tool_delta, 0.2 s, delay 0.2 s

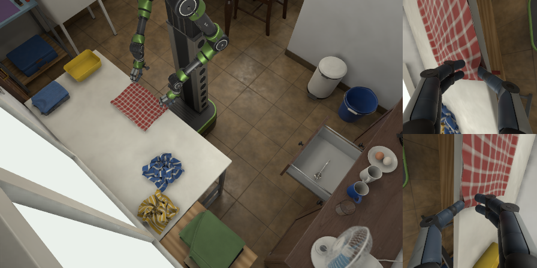R -508 1555 1142, -34 70 -63, -34 -71 -62, 19, tips 0 -19 146, 12 17 147, -12 17 146. L -298 1555 938, -67 70 -24, 66 71 24, 19, tips 0 19 146, 12 -17 146, -12 -17 147. Base. Camera 1827, -3 91 42, 100 3 0

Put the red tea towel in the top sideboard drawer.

R499489485500500500517t500492500i500509500m500509500 L500515481500500500518t500509500i500491500m500491500
